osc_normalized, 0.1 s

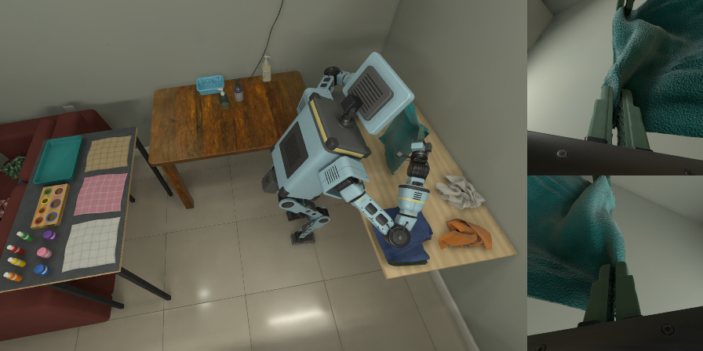R 468 -102 1210, 39 88 29, -62 2 79, 4. L 470 93 1207, 37 -89 28, 61 0 -79, 7. Base. Camera -370 -883 2207, 5 55 -83, 99 -15 -4

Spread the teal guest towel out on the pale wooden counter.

[0.001, -0.001, -0.007, -0.006, -0.114, 0.001, 1.00, 0.005, -0.001, -0.007, 0.000, -0.115, 0.000, 0.87, 0.000, 0.000, 0.000]
